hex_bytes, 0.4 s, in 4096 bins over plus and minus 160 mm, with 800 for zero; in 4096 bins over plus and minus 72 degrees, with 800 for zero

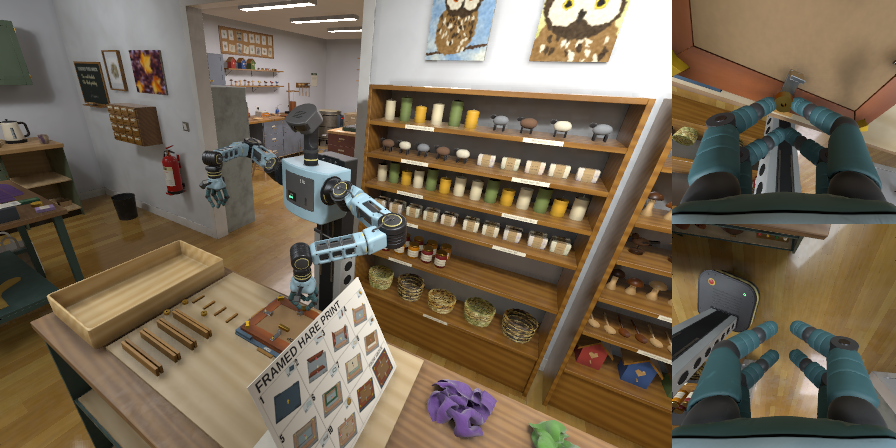R -546 574 1414, 0 100 0, -91 0 41, 12, tips 18 -14 131, 19 14 131, -19 14 131, -19 -14 131. L -82 725 887, 3 98 20, -99 0 15, 13, tips 19 14 130, 19 -15 130, -19 -4 127, -19 6 127. Base. Camera 787, 2 42 91, 100 -4 0

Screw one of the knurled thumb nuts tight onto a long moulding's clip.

800800800800800800E5780080080080080080080080080080080080081679F807896801ACDFE9800800800800800800800800800800800800800800800
